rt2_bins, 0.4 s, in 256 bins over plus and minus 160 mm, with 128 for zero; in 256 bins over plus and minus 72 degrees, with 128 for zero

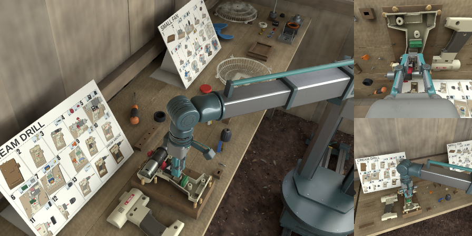R 738 -542 110, 0 0 -100, 100 0 0, 21. Base. Camera 1345 -275 920, -67 -31 -67, -46 89 5

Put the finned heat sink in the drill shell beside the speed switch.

0 128 128 118 128 128 127 255 128 128 128
